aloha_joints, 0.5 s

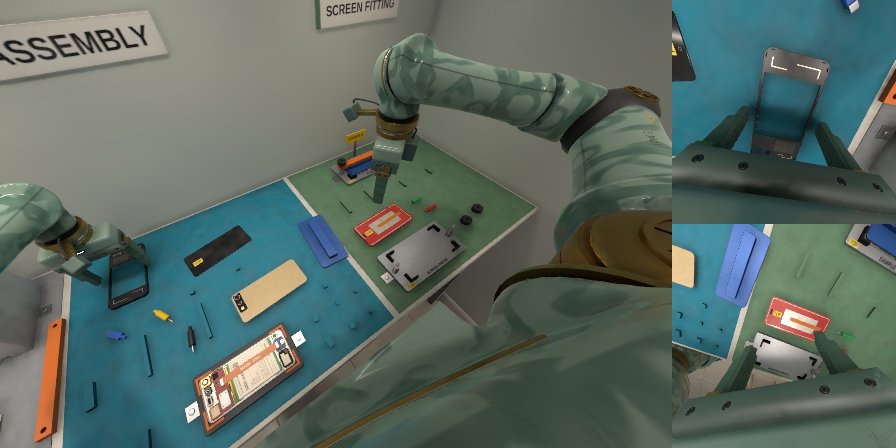R joints 87 73 -71 123 133 -122 -125, 403 -334 999, 1 0 -100, 61 -79 1, 80. L joints 77 22 -68 51 100 -106 -124, 630 234 848, 1 -1 -100, 5 100 -1, 90. Torso joints 299. Base. Camera 145 -42 1328, 52 -35 -78, -55 -83 0
[1.352, 0.391, -1.184, 0.896, 1.746, -1.848, -2.159, 0.82, 1.519, 1.266, -1.233, 2.144, 2.320, -2.132, -2.190, 0.72, 0.299, 0.000, 0.000, 0.000]

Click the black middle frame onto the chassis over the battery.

[1.347, 0.389, -1.186, 0.898, 1.738, -1.840, -2.157, 0.82, 1.519, 1.266, -1.233, 2.144, 2.320, -2.132, -2.190, 0.72, 0.299, 0.000, 0.000, 0.000]
